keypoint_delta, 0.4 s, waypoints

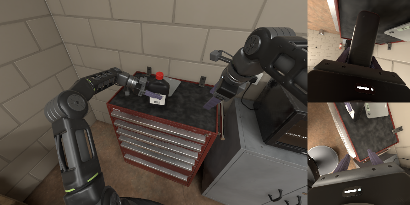R 224 336 398, -7 91 40, 49 -32 81, 66. L 37 459 594, 92 39 -8, 14 -11 98, 57. Camera 584, 0 67 75, 100 0 0

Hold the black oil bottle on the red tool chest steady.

R434483518481493513520508487 L559486433494515458479530508
